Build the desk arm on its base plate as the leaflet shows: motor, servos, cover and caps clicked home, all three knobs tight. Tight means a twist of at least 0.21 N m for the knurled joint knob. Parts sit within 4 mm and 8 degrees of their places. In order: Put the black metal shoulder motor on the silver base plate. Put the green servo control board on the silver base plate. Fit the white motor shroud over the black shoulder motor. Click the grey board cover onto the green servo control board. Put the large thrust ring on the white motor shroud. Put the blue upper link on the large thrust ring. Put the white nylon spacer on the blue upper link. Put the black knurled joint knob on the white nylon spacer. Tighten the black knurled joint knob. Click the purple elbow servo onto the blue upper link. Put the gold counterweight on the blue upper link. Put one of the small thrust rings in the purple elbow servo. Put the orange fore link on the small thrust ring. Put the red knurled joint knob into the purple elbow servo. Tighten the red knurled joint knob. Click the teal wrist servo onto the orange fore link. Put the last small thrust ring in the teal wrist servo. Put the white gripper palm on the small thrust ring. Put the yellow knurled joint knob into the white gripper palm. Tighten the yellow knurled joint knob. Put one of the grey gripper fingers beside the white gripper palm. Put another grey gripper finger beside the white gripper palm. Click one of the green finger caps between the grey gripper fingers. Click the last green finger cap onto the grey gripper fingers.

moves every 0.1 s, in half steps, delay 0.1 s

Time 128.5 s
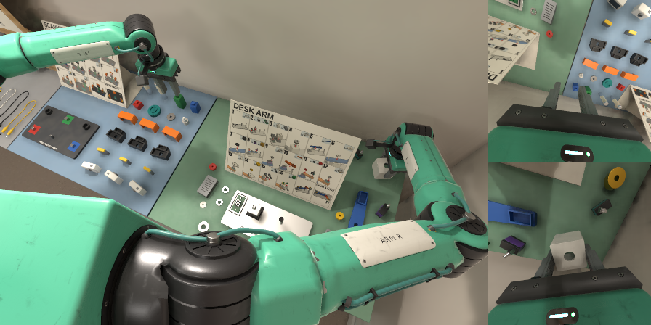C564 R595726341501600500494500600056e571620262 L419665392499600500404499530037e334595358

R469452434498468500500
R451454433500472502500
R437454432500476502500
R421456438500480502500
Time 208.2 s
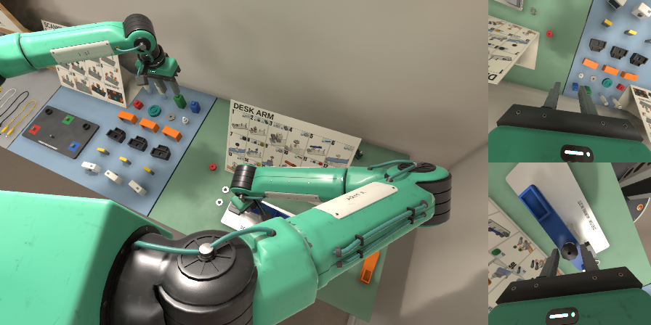C564 R482718312501600501424501435043e562624287 L419665392499600500404499530037e335595358

R498498498500488500500
R498500498500476500500
R498500500500476500500
R498498500500484500500
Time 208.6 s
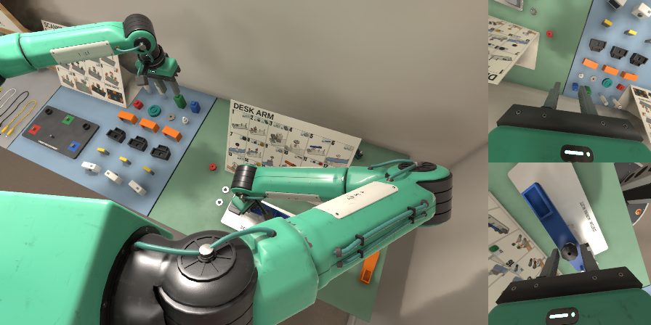C564 R482718312501600500432501427043e562624288 L419665392499600500404499530037e334595358

hold
hold
hold
R498498498500500498460
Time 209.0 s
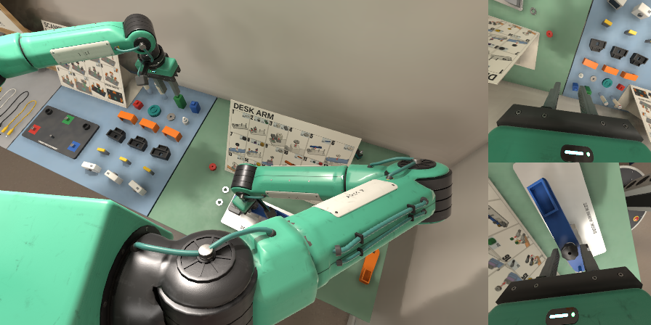C564 R482718312501600500435501424043e562623288 L419665392499600500404499530037e334595358

R498498498500500498460
R498500498500500500460
R498500498500500500490
R498500498500524500490
